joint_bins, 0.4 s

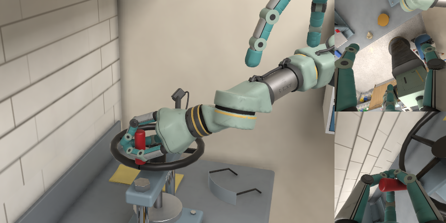R joints 108 26 -113 84 -154 60 68, 777 -157 326, 89 -2 -46, -46 0 -89, 0, tips 0 -8 146, 8 -2 146, -1 2 144. L joints 145 -6 -120 37 -97 156 -115, 454 3 587, 0 0 -100, 0 -100 0, 142, tips 0 82 147, 71 -41 147, -71 -41 147. Torso joints 439. Camera 482 547 724, 27 -88 -39, -96 -29 0

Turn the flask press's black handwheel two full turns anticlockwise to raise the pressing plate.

150 150 112 172 130 172 138 89 128 128 128 128 127 128 128 128 128 126 129 129 129 128 125 130 255 128 128 128 128 128 128 128 128 128 129
